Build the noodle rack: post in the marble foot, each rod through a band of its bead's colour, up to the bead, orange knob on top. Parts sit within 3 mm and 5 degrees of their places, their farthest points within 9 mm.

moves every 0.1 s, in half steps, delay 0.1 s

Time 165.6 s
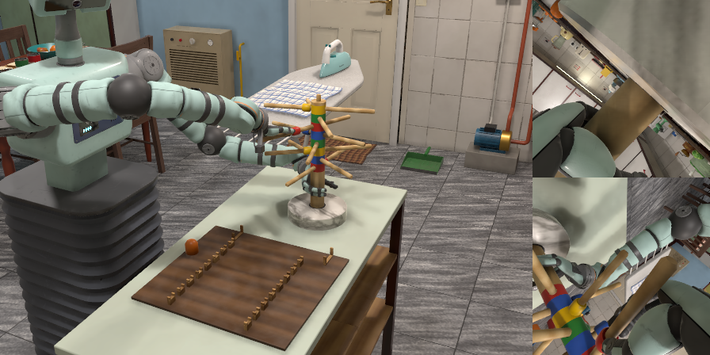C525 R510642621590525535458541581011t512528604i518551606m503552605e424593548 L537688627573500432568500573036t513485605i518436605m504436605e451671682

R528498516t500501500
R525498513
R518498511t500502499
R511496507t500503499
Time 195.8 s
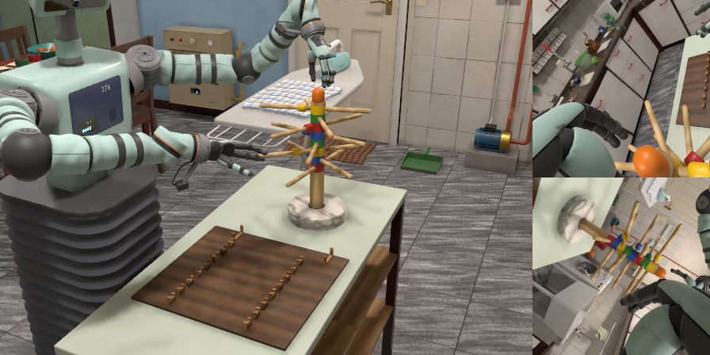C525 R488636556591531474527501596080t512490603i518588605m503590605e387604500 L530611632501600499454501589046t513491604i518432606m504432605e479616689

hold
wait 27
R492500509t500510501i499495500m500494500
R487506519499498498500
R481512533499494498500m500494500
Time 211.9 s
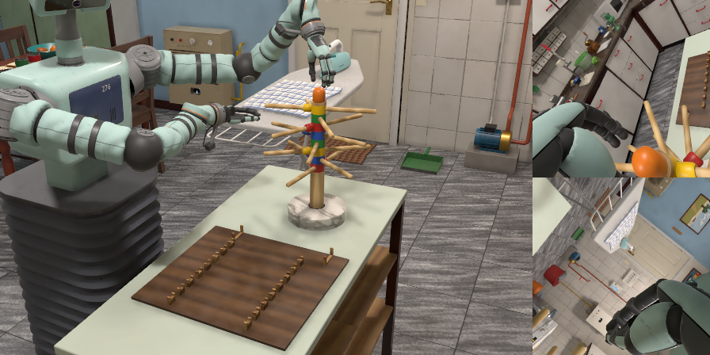C525 R488645657598518508492500600000t513537604i518545605m503541605e425627561 L530611632501600499454501589046t513491604i518432606m504432605e480616688

R518512503e503486516
R510502497
hold
hold
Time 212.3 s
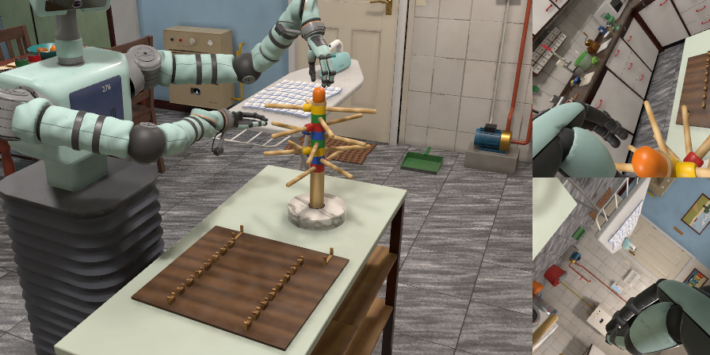C525 R492649659598517508491500600000t512537604i518545605m503541605e426625564 L530611632501600499454501589046t513491604i518432606m504432605e480616688

hold
R501496496
R504496492e504484499
R507494489e504478499
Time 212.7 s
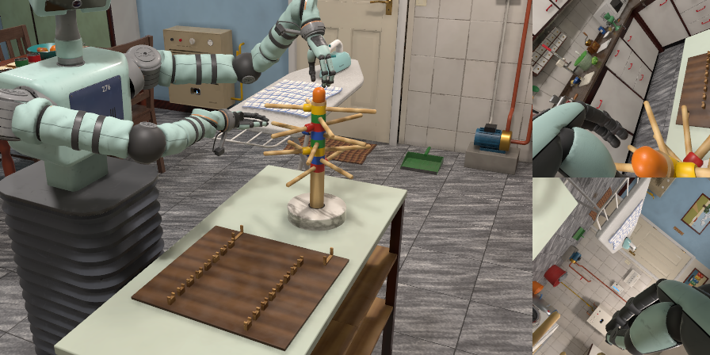C525 R493649658598518508492500600000t512537604i518545605m503541605e426625564 L530611632501600499454501589046t513491604i518432606m504432605e480616688

R509494489e501486497
R507496489e501492497
R506496492e501496497
R506496492
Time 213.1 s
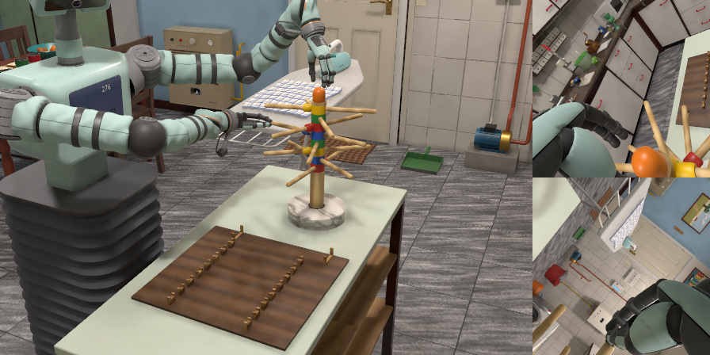C525 R495649656598518508491500600000t512537604i518545605m503541605e427622564 L530611632501600499454501589046t513491604i518432606m504432605e479616688

R506496492
R504496492
hold
R494496502
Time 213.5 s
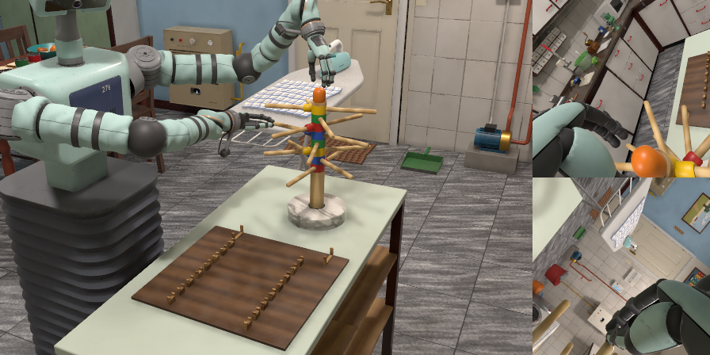C525 R497649655598518508491500600000t512538604i518545605m503541605e427621563 L530611632501600499454501589046t513491604i518432606m504432605e480616688

R485498507
R473500507
R464504499
R462508479
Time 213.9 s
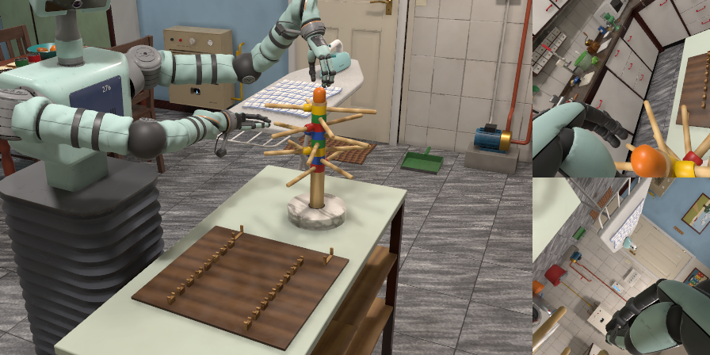C525 R493649656598518508492500600000t512537604i518545605m503541605e427622563 L530611632501600499454501589046t513491604i518432606m504432605e480616688

R460514460
R464518446
R468522439
R474522437
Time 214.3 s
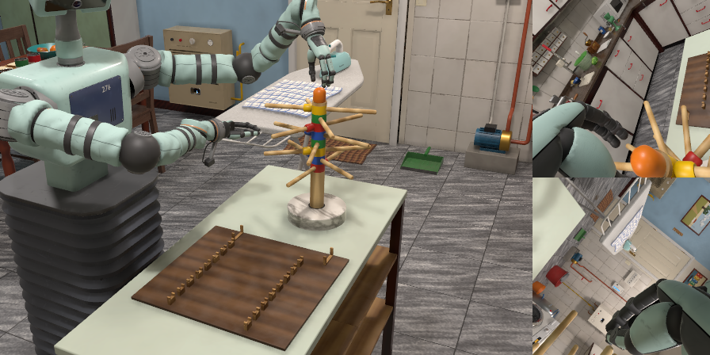C525 R486653647598518508492500600000t512537604i518545605m503541605e425626553 L530611632501600499454501589046t513491604i518432606m504432605e480616688

R481520435
R487520433t500502499
R492518435
R500514448
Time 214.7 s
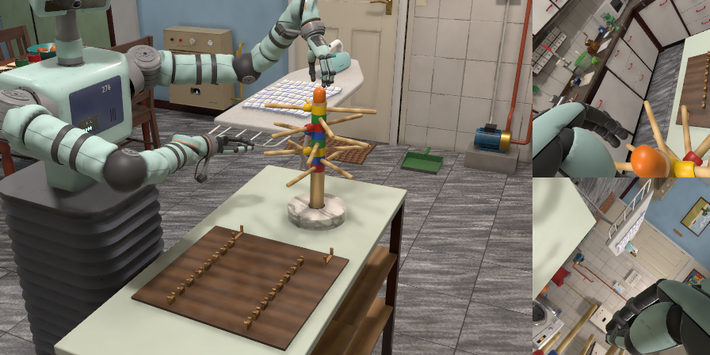C525 R482659632598518508491500600000t512537604i518545605m503541605e419631539 L530611632501600499454501589046t513491604i518432606m504432605e480616689

R507510462
R510504478
R508500493
R504498499
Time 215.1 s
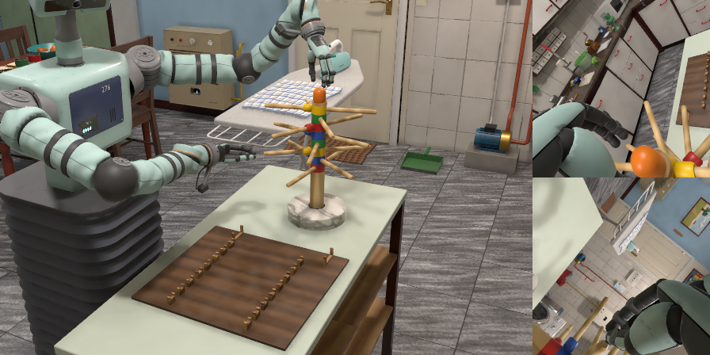C525 R484661625598518508491500600000t512537604i518545605m503541605e416633533 L530611632501600499454501589046t513491604i518432606m504432605e480616689

hold
R497496499
hold
Ri500498499 L496496499t500502500i500497500m500497500
R491496497t500491502i500509502m500511502 L492492502t500508500i500492500m500491500
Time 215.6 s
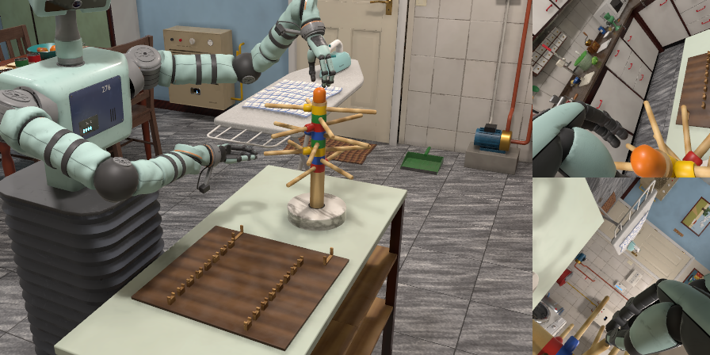C525 R485661625598518508491500600000t512537604i518545605m503541605e416633533 L530611632501600499454501589046t513491604i518432606m504432605e480616689

R486494494500502500500t500469503i502530503m499527504 L490486507t500513500i500486499m500486500
R477490488501504502500t500456500i500540500m500543501 L486480515t500517499i500486499m500483500
R471488482499508503500t501462497i499534496 L479474521t500513499i500489499m500487500
R466484473499510503500 L476472529t500508499i500493500
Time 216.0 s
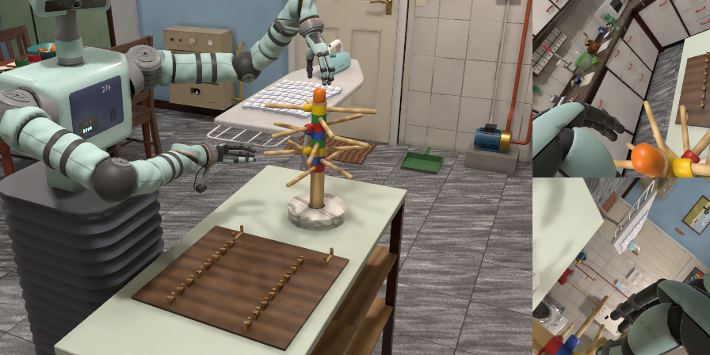C525 R482660624598518507493499600044t512512607i519571608m503566609e415632531 L529609634501600499454501589072t513503604i518419605m503418605e479615691

R464482465501510502500m501510497 L471474534i500496499e492492528
R468482460501510502500t500496499 L468478537
R477480455499510503500 L466482540
R483478453498508501500e483476466 L468486544
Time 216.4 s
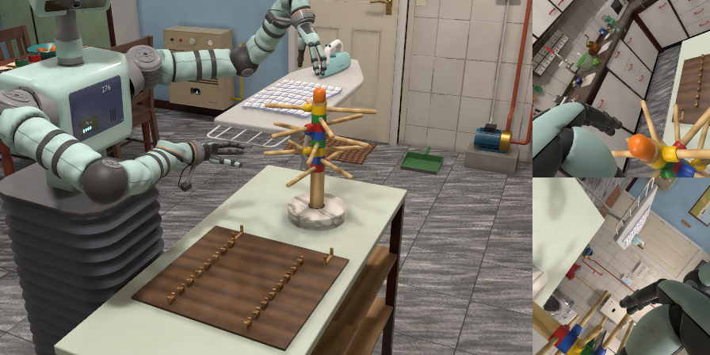C525 R476657616598521500501500600080t513490603i518585605m504588606e412630525 L523604642501600499454502589081t513511603i518413605m503411605e477612698

R487478452500508500500e481476466 L468488544
R493480450501508502500 L467488542
R496480449501508502500 L465486542
R498480448501508502500 L465486542
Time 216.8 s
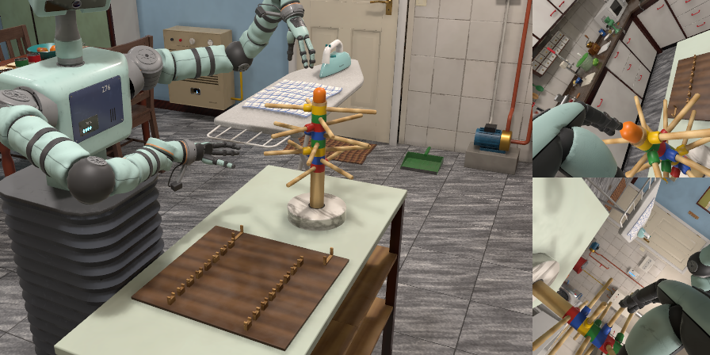C525 R473653606597522493507500600080t513489603i517586605m504589605e407625517 L517602651501600499454502589081t513511603i518414605m503411605e472611708

R502480447501508502500 L467488542e477498534
R505480448500506500500 L470490537
R507480448500506500500 L474490531
R507480448500506500500 L480492523
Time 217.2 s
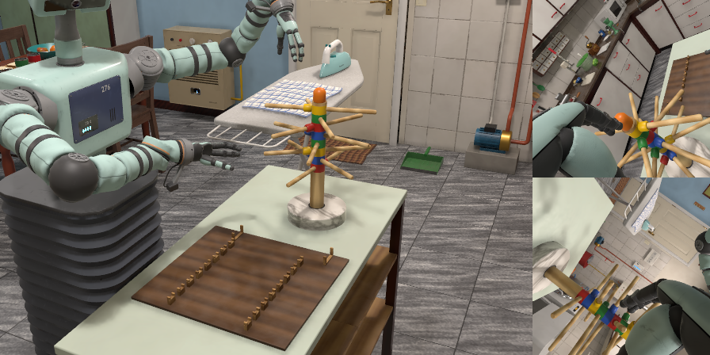C525 R474650594597523489512500599080t513489603i517586605m504589605e401620510 L510600661501600499454502589081t513511603i518414605m503411605e467610717

R507482450501506502500 L487494512
R507484456 L491496505
R505486463498504501500 L496496501
R502490474498504501500
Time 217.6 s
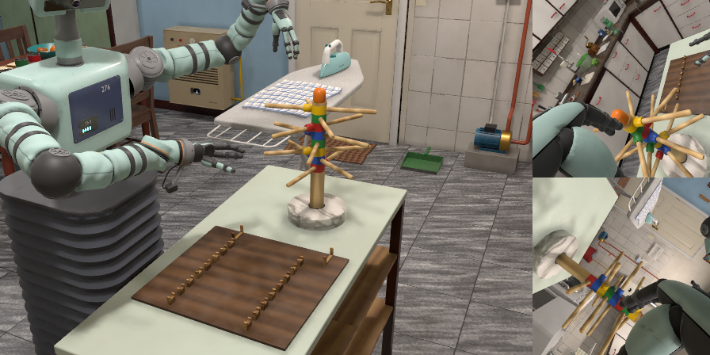C525 R476646583596524485515500599080t513489603i517586605m504589605e396616505 L507599664501600499454501589081t513511603i518414605m503411605e464609720

R502492485
R499494492
hold
hold
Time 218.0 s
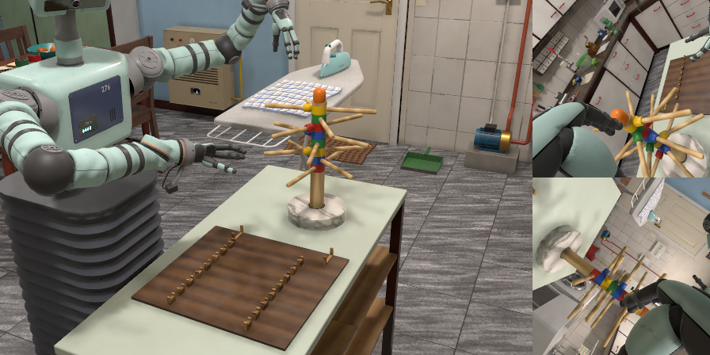C525 R477645579595525483517501599080t513489603i517586605m504589605e394613504 L508599664501600499454501589081t513511603i518414605m503411605e464609720

hold
hold
hold
hold
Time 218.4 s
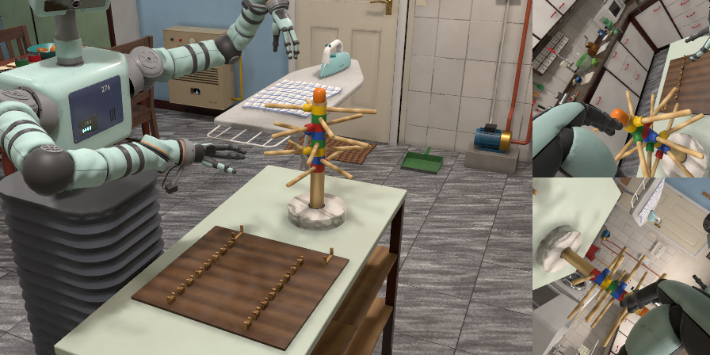C525 R477645579595525483517501599080t513489603i517586605m504589605e394613504 L508599664501600499454501589081t513511603i518414605m503411605e464609720

hold
hold
hold
hold
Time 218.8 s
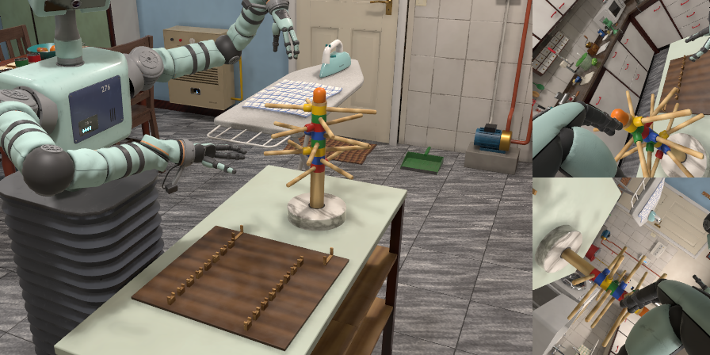C525 R477645579595525483517501599080t513489603i517586605m504589605e394614504 L508599664501600499454501589081t513511603i518414605m503411605e464609720

done
